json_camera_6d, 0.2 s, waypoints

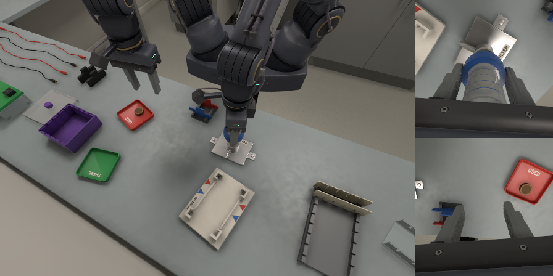R -165 -139 549, 6 53 85, -95 -24 21, 53. L 74 -20 570, 6 53 85, 7 -85 53, 56. Base. Camera 579, -6 -53 -85
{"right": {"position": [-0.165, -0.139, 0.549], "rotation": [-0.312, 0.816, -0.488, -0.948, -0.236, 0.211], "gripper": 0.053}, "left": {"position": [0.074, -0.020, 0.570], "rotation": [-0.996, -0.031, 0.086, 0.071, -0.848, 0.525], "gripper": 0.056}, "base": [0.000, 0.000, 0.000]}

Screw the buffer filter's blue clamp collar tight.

{"right": {"position": [-0.165, -0.139, 0.549], "rotation": [-0.312, 0.816, -0.488, -0.948, -0.236, 0.211], "gripper": 0.053}, "left": {"position": [0.074, -0.020, 0.571], "rotation": [-0.825, -0.453, 0.338, 0.562, -0.719, 0.409], "gripper": 0.047}, "base": [0.000, 0.000, 0.000]}
